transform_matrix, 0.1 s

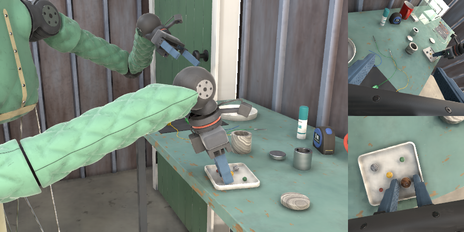R 875 -79 23, 29 18 -94, 53 -85 0, 27. L 630 299 218, 81 -35 -47, -21 -92 32, 110. Camera 1069 -800 372, -39 88 -28, 92 40 0
right matrix: 0.799 0.526 0.292 0.875 0.494 -0.850 0.182 -0.079 0.344 -0.001 -0.939 0.023; gripper: 0.027
left matrix: 0.543 -0.212 0.813 0.630 0.164 -0.922 -0.350 0.299 0.824 0.323 -0.466 0.218; gripper: 0.110

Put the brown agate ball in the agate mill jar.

right matrix: 0.799 0.526 0.292 0.874 0.494 -0.851 0.182 -0.079 0.344 -0.001 -0.939 0.024; gripper: 0.014
left matrix: 0.542 -0.212 0.813 0.631 0.163 -0.923 -0.349 0.299 0.824 0.322 -0.465 0.218
